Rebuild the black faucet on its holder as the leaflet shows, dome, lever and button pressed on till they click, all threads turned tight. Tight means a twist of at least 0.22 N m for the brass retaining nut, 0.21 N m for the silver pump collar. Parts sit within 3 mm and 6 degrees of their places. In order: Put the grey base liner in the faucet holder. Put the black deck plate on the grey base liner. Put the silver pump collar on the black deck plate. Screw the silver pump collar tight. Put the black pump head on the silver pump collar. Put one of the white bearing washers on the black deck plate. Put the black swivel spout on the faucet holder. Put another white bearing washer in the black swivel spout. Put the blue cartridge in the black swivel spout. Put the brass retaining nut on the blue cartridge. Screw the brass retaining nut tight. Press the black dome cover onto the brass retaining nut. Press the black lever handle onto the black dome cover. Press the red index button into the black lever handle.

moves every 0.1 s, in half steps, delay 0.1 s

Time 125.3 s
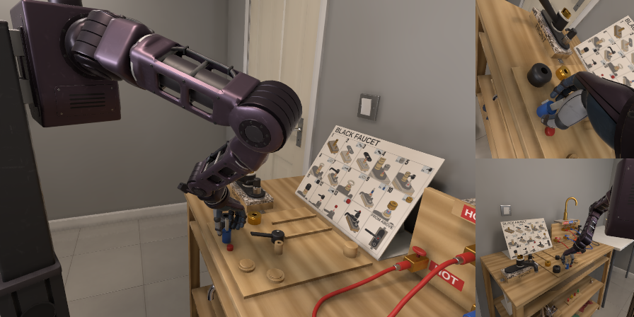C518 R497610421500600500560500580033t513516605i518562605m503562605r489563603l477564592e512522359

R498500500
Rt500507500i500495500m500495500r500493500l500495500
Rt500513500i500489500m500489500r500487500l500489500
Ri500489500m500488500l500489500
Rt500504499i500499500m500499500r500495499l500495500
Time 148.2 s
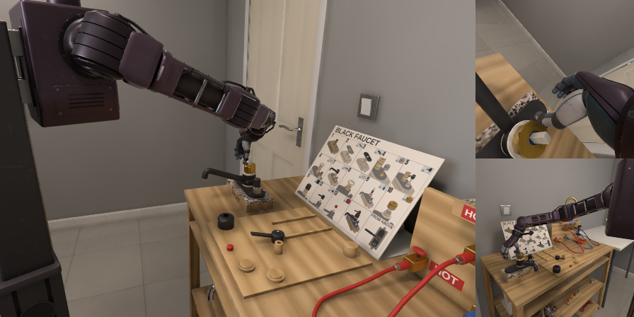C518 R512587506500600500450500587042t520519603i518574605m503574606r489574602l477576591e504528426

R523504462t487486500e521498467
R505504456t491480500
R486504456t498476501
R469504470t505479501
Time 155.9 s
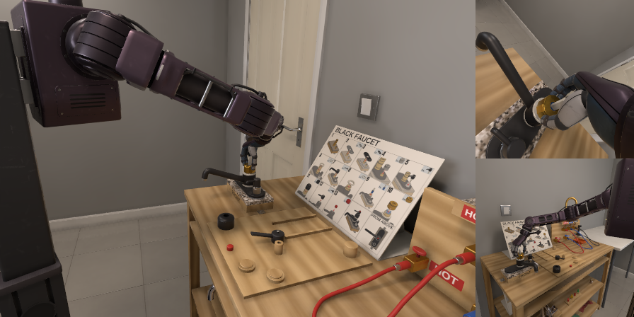C518 R515589493500600500450500586035t513516604i518563605m503564605r489558602l477560592e510529413

R498498500500512500500t503535486i499479494m500486496r500498500l500498500e509492492
R498498500500520500500l500498500
R498498502500528500500t504534487m501485496
R500498502500536500500r501494498
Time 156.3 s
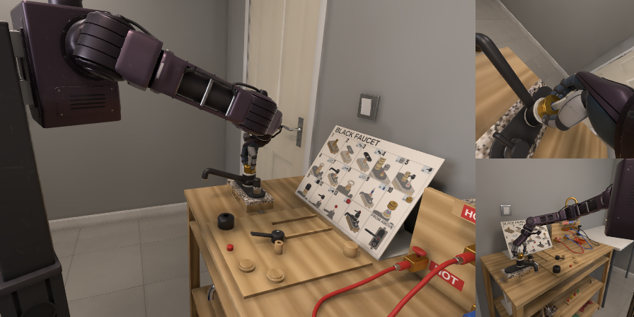C518 R515589493500600500461500592034t511517604i518562605m503565606r489558602l477558592e511528411

R500498502500538500500
R500498502500534500500
R500498502500526498500t508534488i498481495r501497499
R500498500500518498500t510533488i498482495m499485496
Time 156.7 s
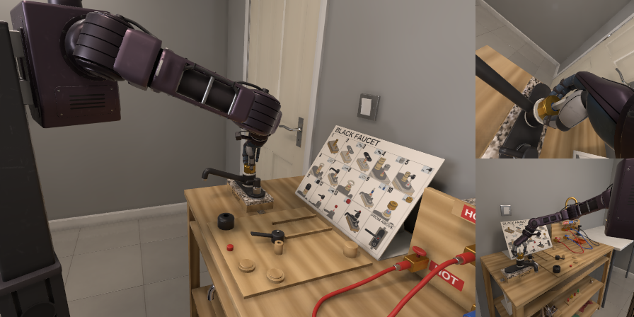C518 R515589493500600499482501598034t508517604i519562605m504565606r489557602l477558592e513527408

R498500500500498500500t510532489
Rt511532489
hold
Rm500486496
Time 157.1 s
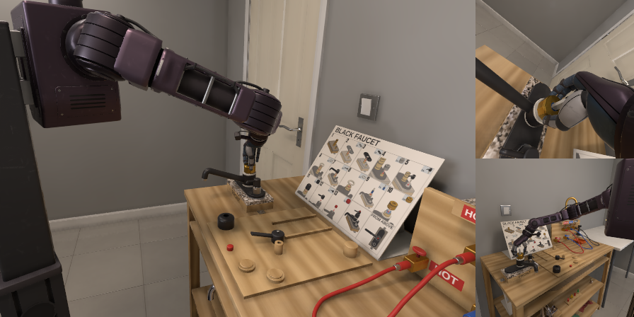C518 R515589493500600500481500598034t510516604i519562605m504565606r489557602l477558592e513527408

hold
Rt508527492i498486497m500489497r500498500
Rt503510498i499495499m500496499r500499500
Rt500499500i500501500m500501500r500501500l500501500
Rt500497500i500503500m500503500r500503500l500503500
Rt501496500i500505500m500505500r500505500l500506500
Rt502487500i499512500m500512500r500514500l500515500
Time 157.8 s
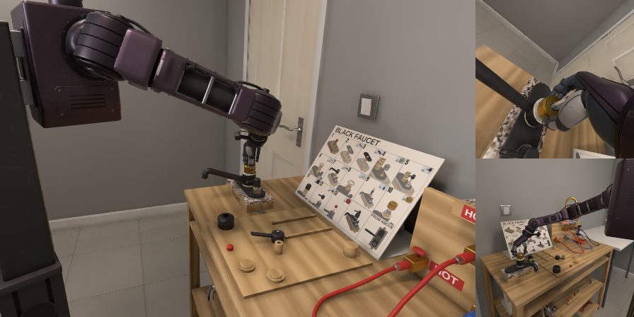C518 R515589493500600499481501598042t510512604i519566605m504569606r489561602l477562592e513527408

Rt502490500i499511500m500508500r501513500
Rt502494500i499504500m500502500
R496496501t501501500m500497499r500504500
R498482500t501502500l500501500
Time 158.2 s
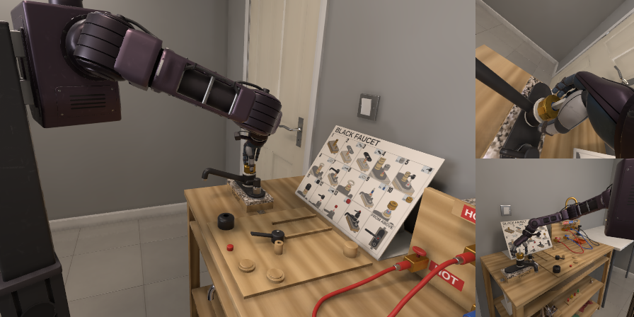C518 R515588493500600499481501598055t512505604i518573605m504573605r490572602l477574592e513527408

R498464498t501498500i500503500m500503500r500505500l500503499
R494448493r500504500l500504499
R490436482m500503500
R482436453
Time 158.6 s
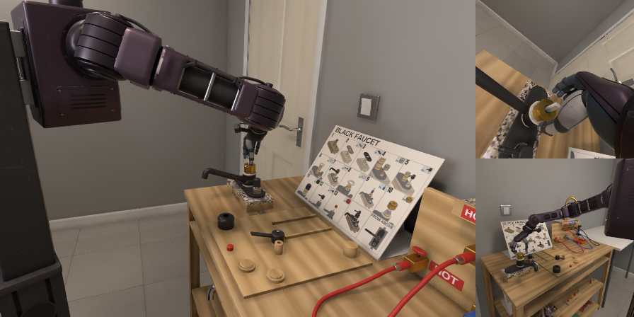C518 R514577491500600500482500598060t513503604i518576605m504576605r490576602l477577591e515523404

R471444424
R464480408
R463516402500502500500
R461548404e496510413
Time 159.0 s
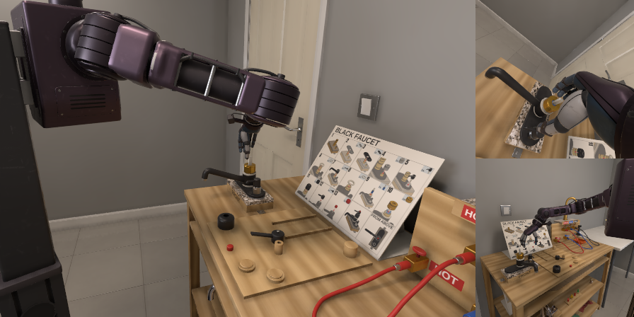C518 R508574474501600500482500598060t513503604i518576605m504576605r490576602l477578591e518520387

R464562408
R465568411
R465568411
R465566411
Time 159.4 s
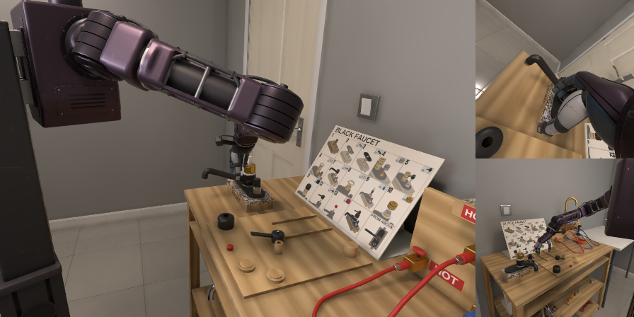C518 R501588456500600500483500598060t513503604i518576605m504576605r490576602l477578591e515524370

R467566413500502500500
R473562432
R480556455
R489550478
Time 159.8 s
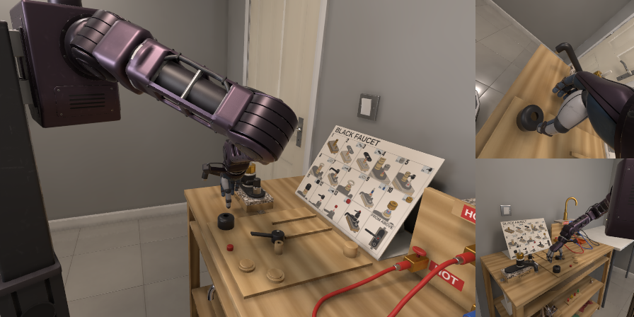C518 R496600441500600500484500599060t513503604i518576605m504576605r490576602l477578591e510527360

R496542491
R498526498
R498510500
hold
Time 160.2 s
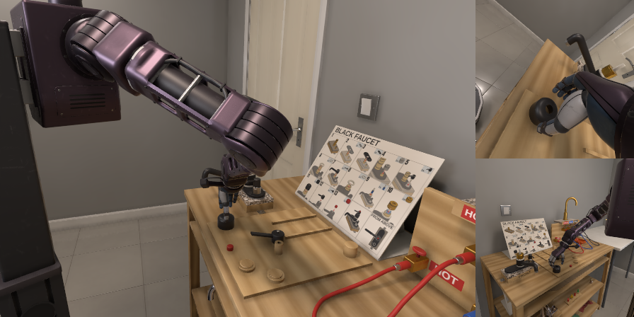C518 R495606440500600500483500599060t513503604i518576605m504576605r490576602l477578591e509530360

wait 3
R500500502
R501500504
hold
hold
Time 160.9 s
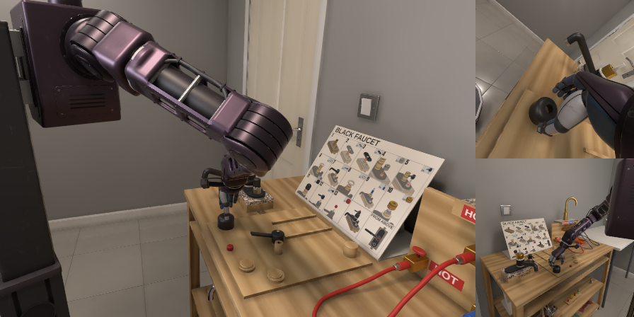C518 R496606440500600500483500599060t513503604i518576605m504576605r490576602l477578591e509530361

hold
R498510500
R498522498500498500500
R498528498
R498528500
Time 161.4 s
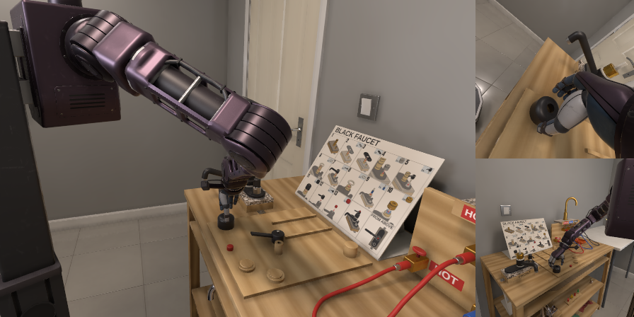C518 R496609440500600500483500599060t513503604i518576605m504576605r490576602l477578591e509531362

R498518500
hold
hold
Rt500507500i500495500m500494500r500494500l500496501
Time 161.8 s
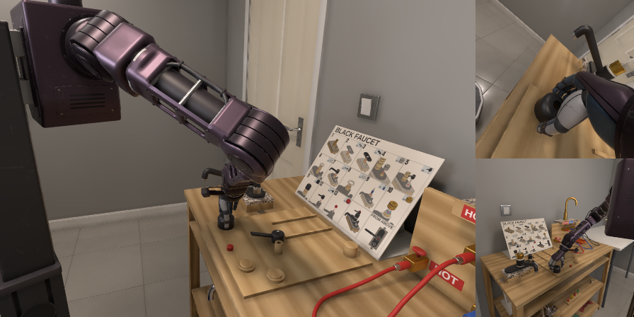C518 R496612440500600500483500598060t513503604i518576605m504576605r490576602l477578591e509532362

Rt500513500i500489500m500488500r500488500l500488501
Ri500489500m500488500r500488500l500488501
Rt500501500i499500500m500499500r500495500l500495500
Rt501512499i500497500m500499499
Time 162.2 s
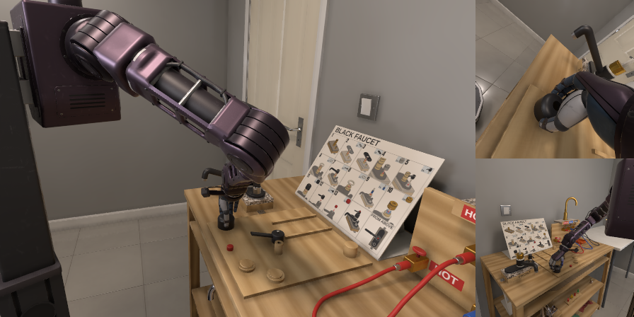C518 R496612440500600500483500598046t513509605i518568606m504568606r490565602l477566592e509532362

Rt502525495i499491499m500495499l500501500
Rt502533491i500484497m500491498
Rt502529492i499483497m500489498
Rt502530491i500480496m500486497r500497500l500497500
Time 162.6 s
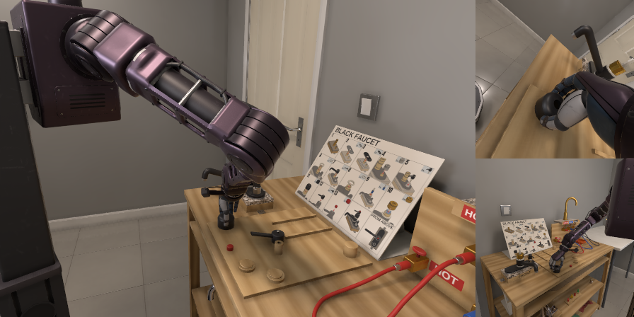C518 R496612440500600500483500598043t513514604i518569605m503571605r489566602l477567592e509532362

Rm501485497r500496500
Rt502530491i500480496l500497500
Rr500496499
R498490502
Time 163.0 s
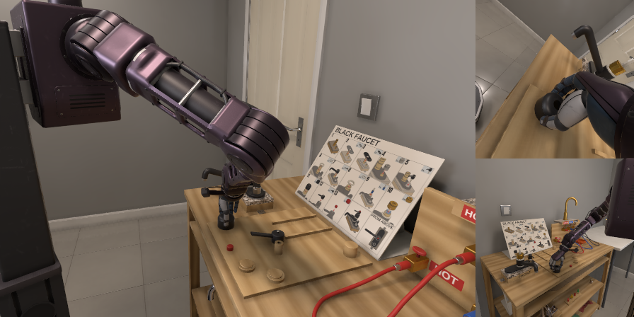C518 R496612440500600500483500598043t513513605i518568605m504569605r489564602l477564592e509532362

R498472502
R501454506t502532490m500487497
R503442514
R510436537
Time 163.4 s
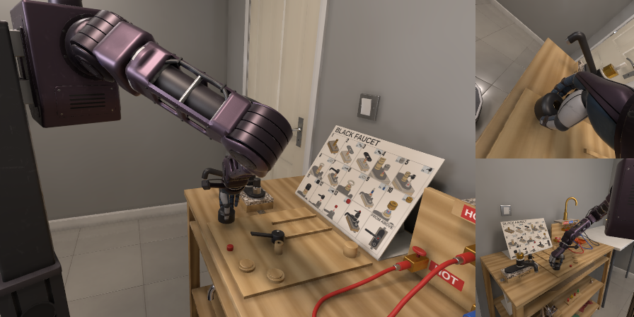C518 R496604441500600500483500598043t513513605i518568605m504569605r489563602l477564592e510529361

R520434565
R526438584e528480564
R530438594498500500500
R533438595
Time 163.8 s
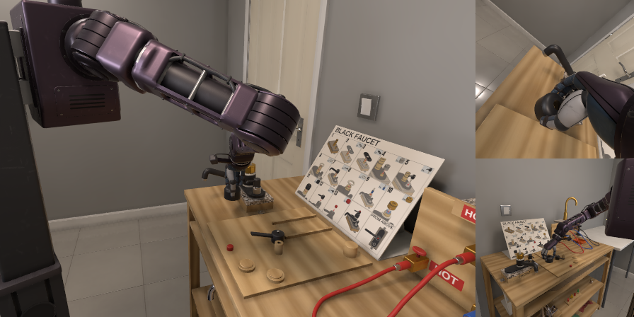C518 R502591456500600500483500598043t513513605i518568605m503569605r489563602l477564592e515525372

R533438595
R531438596
R530438594
R530438594
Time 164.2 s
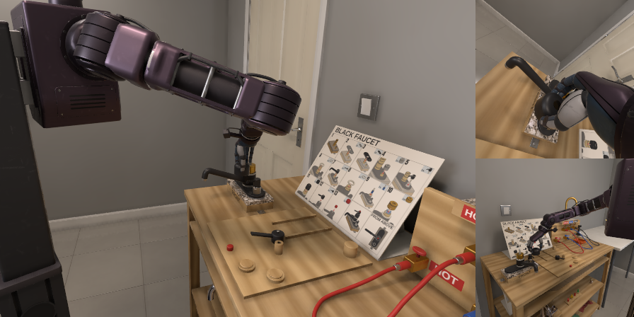C518 R509578476500600499483501598043t513513605i518568605m503569605r489563602l477564592e518521389

R527442588
R522458575
R516486554
R509514531
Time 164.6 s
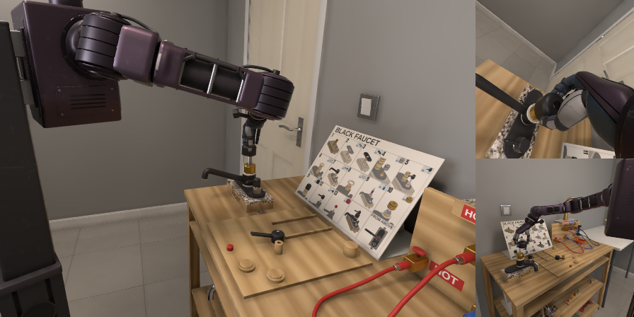C518 R514570492500600499483501598043t513513605i518568605m503569605r489563602l477564592e517518404

R503532514
R498538502
R498536498
R496528501t501532490i498481497r501497500e497508503
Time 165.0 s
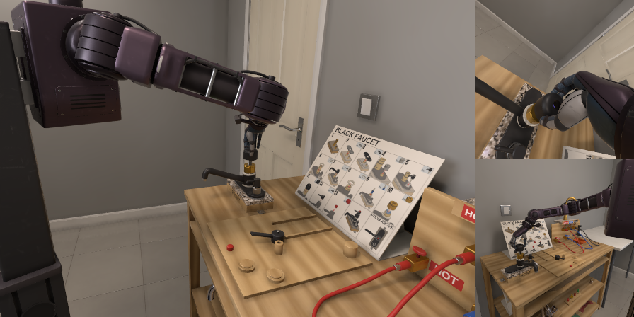C518 R515578493500600499483501598043t513513605i518568605m503569605r489563602l477564592e515522406

hold
hold
R498498498
hold
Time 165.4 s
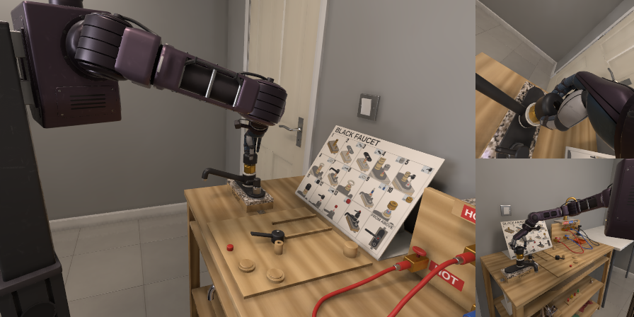C518 R515580493500600499483501598043t513513605i517568605m503569605r490563602l477564592e515522406

hold
hold
R496498501
hold
R496498499
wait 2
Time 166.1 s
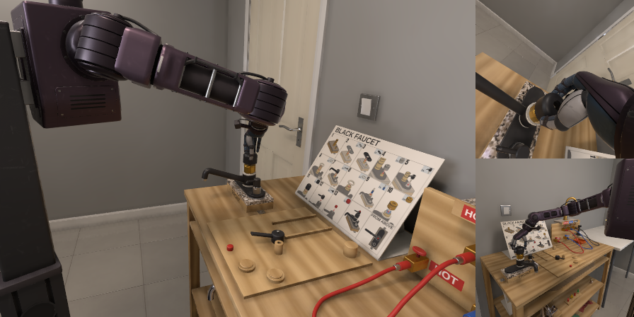C518 R515579493500600499483501598043t513513605i517568605m503569605r490563602l477564592e515522406

hold
R496500501t500532490r501496499
R497500503498500500500
R497502503
R496506501
R496510499500500498500
